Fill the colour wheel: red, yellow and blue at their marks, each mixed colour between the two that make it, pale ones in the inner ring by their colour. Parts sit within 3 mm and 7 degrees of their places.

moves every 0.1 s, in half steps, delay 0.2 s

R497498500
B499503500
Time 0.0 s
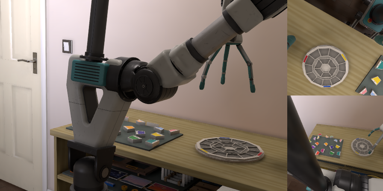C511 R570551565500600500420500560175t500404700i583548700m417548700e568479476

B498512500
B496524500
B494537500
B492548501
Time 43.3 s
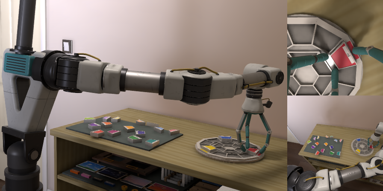C511 R605615593500600500493500400048t500478699i541523700m481511700e537546533

R419454531500482500500
R384464544500474500500
R362476552500470500500e494496464
R346488559500466500500e494500470
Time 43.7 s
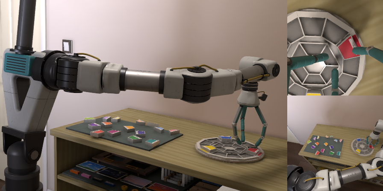C511 R596607596500600500499500400048t500478699i541523700m481511700e536544529

R340494561501464501500e497500486
R336496563500464503500e499504496
R336498563500464503500e503504511
R336498563500464503500
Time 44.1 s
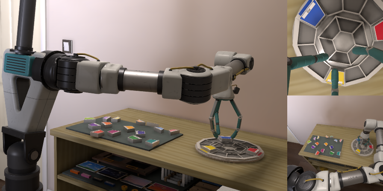C511 R575606604501600500516500401048t500478699i541523700m481511700e535543525

R339498563500464503500
R339498563500464503500
R339498563500464503500
R337498561501464501500
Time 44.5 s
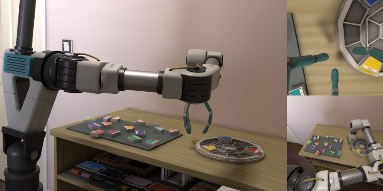C511 R549606615501600500536500407048t500478699i541523700m481511700e536544527

R337496561500464500500e508502581
R337496561500464500500
R339496563499464501500
R340500561500464503500
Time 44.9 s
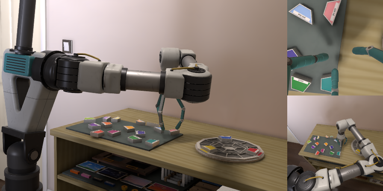C511 R522606625501600500555500416048t500478699i541523700m481511700e537545539

R340498561500464503500
R337498561501464501500e479504631
R337498561500464500500e468500641
R337498561500464500500e457500643
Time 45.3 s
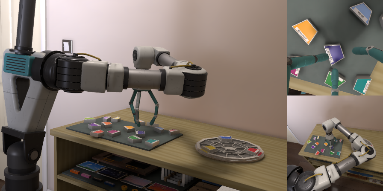C511 R496606636500600500571500430048t500478699i541523700m481511700e537546559

R340500561500464500500e447502642
R342508560501466501500
R349514559501468501500
R370520549501472501500
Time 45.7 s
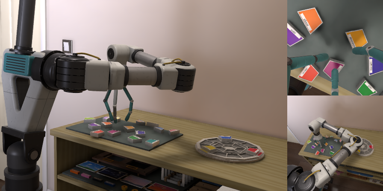C511 R469606647501600500584499446048t500478699i541523700m481511700e530546585

R399520539501478501500
R436518523501486501500
R466514511501492501500
R486508503
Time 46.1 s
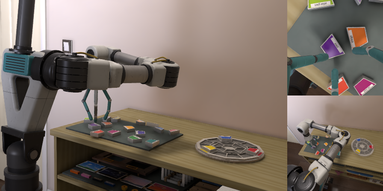C511 R447609655500600500592499461048t500478699i541523700m481511700e518547605

hold
R497500500
hold
hold
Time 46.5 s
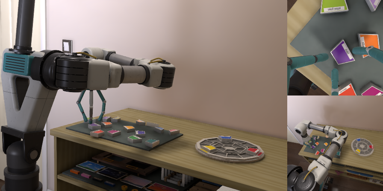C511 R443611657500600500593500464048t500478699i541523700m481511700e516548607

R497498500
hold
R497500500
R499500499
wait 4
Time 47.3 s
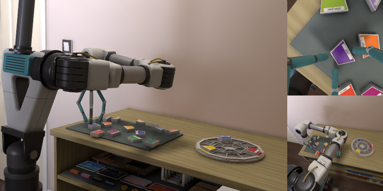C511 R443611657500600500593500464048t500478699i541523700m481511700e516549607

R496510501
R496520501
R496526501
R497524500
R497516500
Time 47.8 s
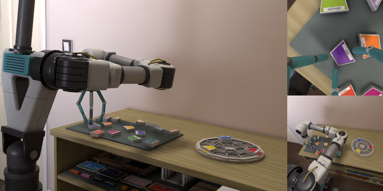C511 R443613657500600500593500464048t500478699i541523700m481511700e516550607

hold
hold
hold
hold
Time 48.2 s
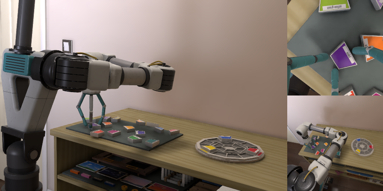C511 R443616657500600500593500464048t500478699i541523700m481511700e516551607

Rt500505501i494497500m506497500
hold
Rt500506500
hold
Ri496498499m502499499
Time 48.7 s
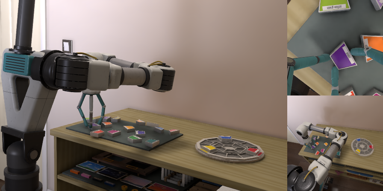C511 R443616657500600500593500464038t500482700i537521700m485508700e516551607

Rt500502500i494497499m503499500
Rt500503499i493496498
Rm504500500
Ri493495499m504501499
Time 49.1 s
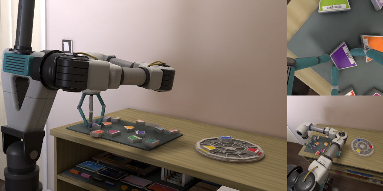C511 R443616657500600500593500464036t500484700i536521700m486507700e516551607

Rm504501498
Rm504502498
hold
hold
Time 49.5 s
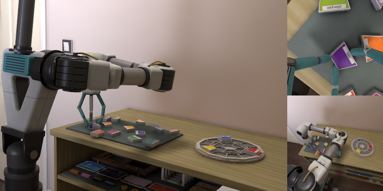C511 R443616657500600500593500464035t500485699i536521699m487508699e516551607

R497478500
R499458499
R504442496
R509440495
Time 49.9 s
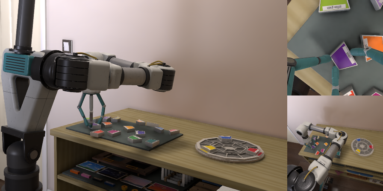C511 R443614657500600500593500464035t500485699i536521699m487508699e516550607

R510456496499500499500
hold
hold
hold
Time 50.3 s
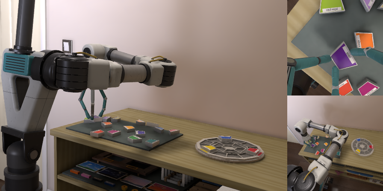C511 R444606656500600500593500464035t500485699i536521699m487508699e517546607

hold
R504498496
R516498493
R546498487500502500500
R575498478500504500500
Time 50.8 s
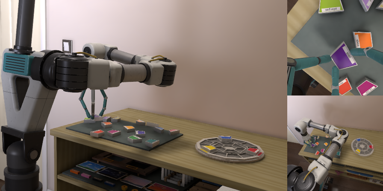C511 R446606656500600500593500464035t500485699i536521699m487508699e517546606

R610498470500506500500
R632498462500506500500
R648496458500506500500
R654496455499506499500
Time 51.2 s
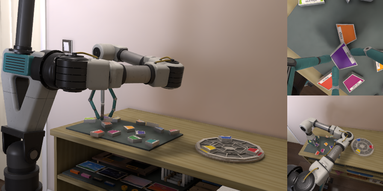C511 R458606653500600500593500462035t500485699i536521699m487508699e523546598

R655496457500508497500
R655498457500508497500
R655498457501508499500e530492375
R654498455500506500500
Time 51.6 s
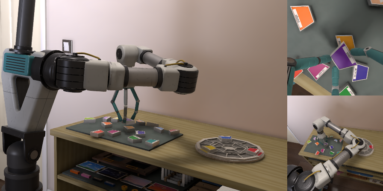C511 R484606646500600500591500459035t500485699i536521699m487508699e533546576

R655496454499506499500
R654496455499506499500
R655496457500508497500
R655496457500508497500
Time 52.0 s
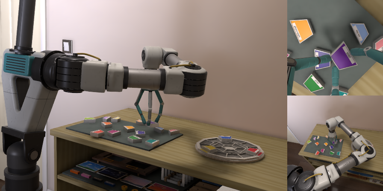C511 R511606638499600500589500455035t500485699i536521699m487508699e537545557

R655496457500508497500
R654496455
R654498455500506500500
R655498454501506499500
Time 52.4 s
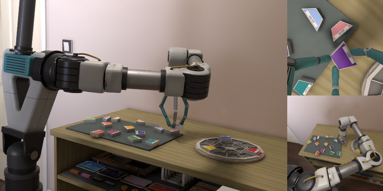C511 R537606632500600500587500451035t500485699i536521699m487508699e538545544

R657498456500508497500e499492487
R657496456500508497500e500490500
R655496457500508497500e501488516
R652498457500506497500
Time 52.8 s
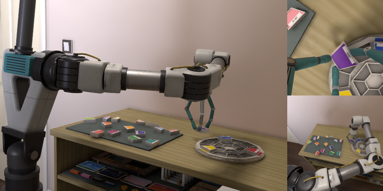C511 R563606624499600500585501448035t500485699i536521699m487508699e537545539

R650502457500506497500
R642506458500506497500
R621510465500506497500
R594512471
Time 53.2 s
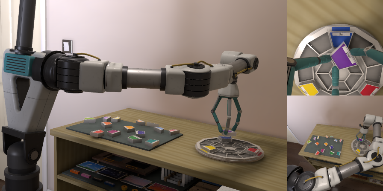C511 R590606617499600500583501445035t500485699i536521699m487508699e538543543

R558510483
R530506491
R509502497
hold
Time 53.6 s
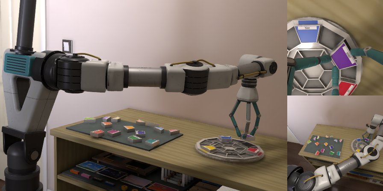C511 R605609613499600500582501443035t500485699i536521699m487508699e537542552

hold
hold
hold
hold
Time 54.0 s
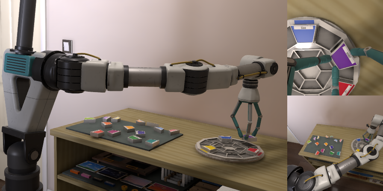C511 R606609612500600500582500443035t500485699i536521699m487508699e537542553

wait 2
R493502498500502500500
R493510498
R494520497500504500500
R496526498
R496524498
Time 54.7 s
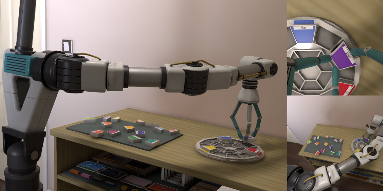C511 R606611612500600500582500442035t500485699i536521699m487508699e537542553

R496518498
R496510498
hold
hold
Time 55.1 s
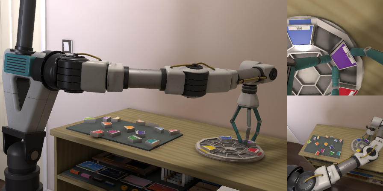C511 R606615612500600500581500441035t500485699i536520699m487508699e537544553

hold
hold
Rt500495499i507504500m495503499
Rt500497499i508505500m496502499
Rt500496499i509505500m496502499
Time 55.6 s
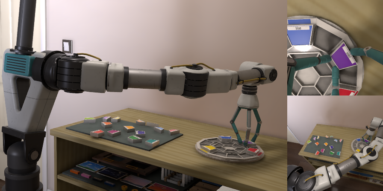C511 R606616612500600500581500441035t500485699i537520699m487508699e537545553

Rt500495501i502502500m496502501
Rt500496501i498499500m497501501
Ri496498500
hold
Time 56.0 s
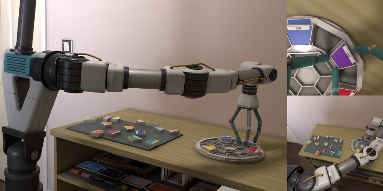C511 R606616612500600500581500441050t500479699i544525699m482511698e537545553

Rm500500501
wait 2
R494490500
R494480500
R489466503
R477458505
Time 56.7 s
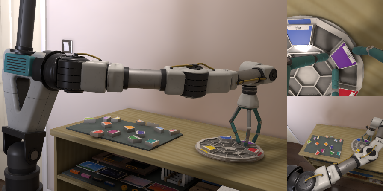C511 R606615612500600500581500441048t500478699i541523700m481512700e537544553

R449454513
R419456525
R385466536
R360478545
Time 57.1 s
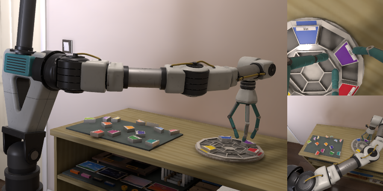C511 R603610613500600500581500441048t500478699i541523699m481512700e538543551

R345488549
R336492551500502503500
R336496551
R336498551
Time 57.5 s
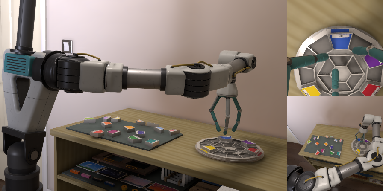C511 R583606620501600500581499441048t500478699i541523699m481512700e538543543

R336498551e501504516
R336498551
R336498551501502501500
R338498553
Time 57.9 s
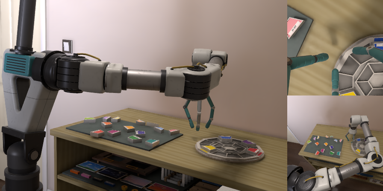C511 R556606629501600500580499441048t500478699i541523699m481512700e538544542

R338498553
R338496553
R336498551499502501500
R338500550e488504592
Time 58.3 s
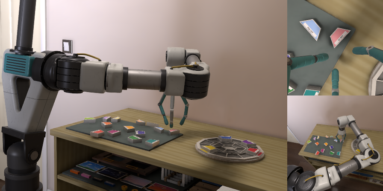C511 R529606638501600501580500440048t500478699i541523699m481512700e538545550

R340506550e484504596
R348512549
R370518541
R397522532
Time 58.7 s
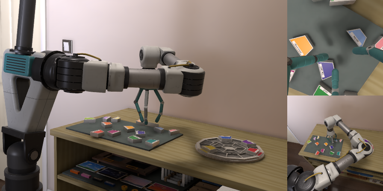C511 R500606647501600500579499439048t500478699i541523699m481512700e535546570

R435518518
R463514510
R484508504
hold
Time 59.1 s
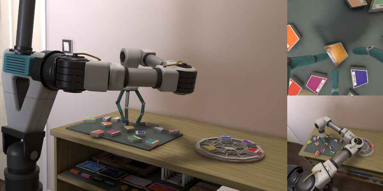C511 R484610652501600500579499439048t500478699i541523700m481512700e532548579

hold
hold
hold
hold
hold
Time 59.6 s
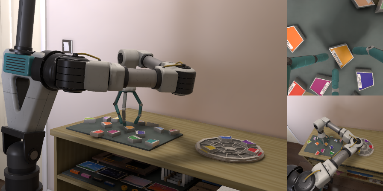C511 R483611653500600500579500439048t500478699i541523699m481512700e532548580

R500498500
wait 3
R499510499500502500500
R497522497500504500500
R497528497
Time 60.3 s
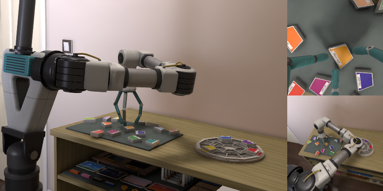C511 R483611653500600500579500439048t500478699i541523700m481512700e532548580

R499526499
R497516500
hold
hold
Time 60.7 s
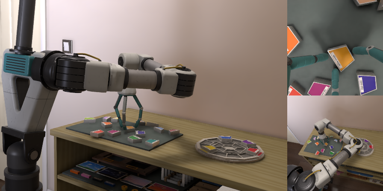C511 R483615653500600500578500438048t500478699i541523699m481512700e532550579

hold
Rt500505501i494497500m505496500
hold
Rt500506500m505497500
hold
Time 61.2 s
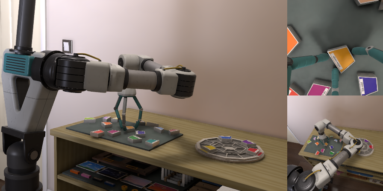C511 R483616653500600500578500438040t500482700i537521700m484509700e532551579

Ri496498500
Rt500503499i495497499m502500499
Ri493496499
Rt500504499i492495499m503500499
Rm504500499
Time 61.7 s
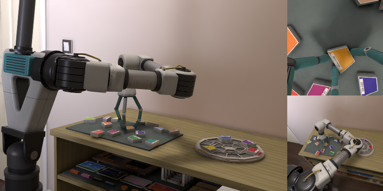C511 R483616653500600500578500438036t500484699i536521700m486508700e532551579

hold
Ri492494499m505500500
hold
hold
hold
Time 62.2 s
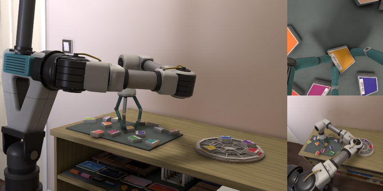C511 R483616653500600500578500438035t500485699i536521700m487508700e532551579

R497478500
R499458499
R503442494
R507440490
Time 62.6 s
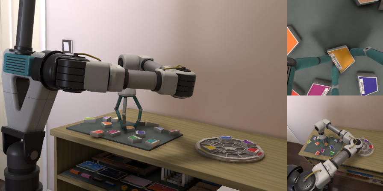C511 R483616653500600500578500438034t500485699i536520700m487507700e532551579

R507456490
hold
hold
hold
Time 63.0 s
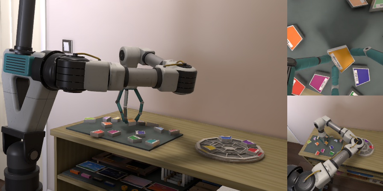C511 R484607652500600500578500438034t500485699i536520700m487507700e532547578

R497496500
hold
R500496497
R506498492
R523498478501496499500
R546498459501490499500
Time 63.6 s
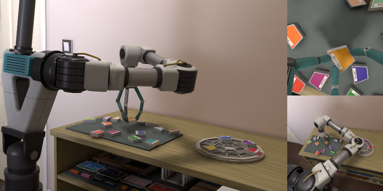C511 R484606651500600500578500438034t500485699i536520700m487507700e532547578

R574496438500486500500
R598496417500482500500
R614498405500478500500e520494359
R623498397499476499500e513492349
